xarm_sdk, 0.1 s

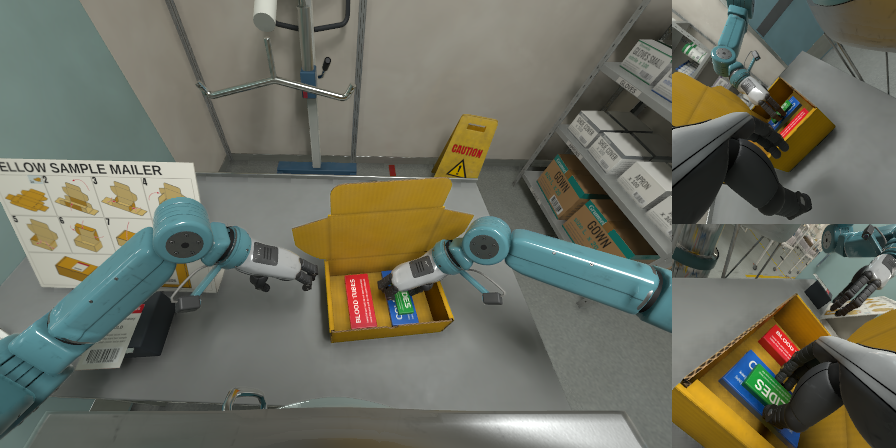R 355 -146 895, 9 1 -100, -10 99 0, 31, tips 15 23 124, 21 69 126, 4 69 125. L 334 96 978, 8 1 -100, -10 100 0, 61, tips 15 -8 124, 21 -85 125, 4 -85 125. Base. Head 0 52. Camera 114 0 1452, 61 0 -79, 0 -100 0
right.set_servo_cartesian([354.7, -146.1, 895.4, -180.0, 5.3, -174.2])
right.set_gripper_position(276)
right.move_thumb(15.2, 22.9, 124.4)
right.move_index(21.4, 68.8, 125.6)
right.move_middle(3.9, 69.4, 125.3)
left.set_servo_cartesian([333.7, 96.4, 978.3, -179.9, 4.8, -174.5])
left.set_gripper_position(544)
left.move_thumb(14.6, -8.4, 124.3)
left.move_index(21.0, -84.6, 125.3)
left.move_middle(3.9, -84.9, 125.4)
base.move(0.0, 0.0, 0.0)
head.move(-0.1, 52.1)

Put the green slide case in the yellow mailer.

right.set_servo_cartesian([354.9, -146.3, 895.9, -179.9, 5.3, -174.2])
right.set_gripper_position(296)
right.move_thumb(15.2, 21.5, 124.3)
right.move_index(21.4, 70.1, 125.4)
right.move_middle(3.9, 70.1, 125.2)
left.set_servo_cartesian([334.0, 96.4, 978.3, -179.9, 4.8, -174.5])
left.set_gripper_position(548)
left.move_thumb(14.7, -8.1, 124.3)
base.move(0.0, 0.2, 0.0)
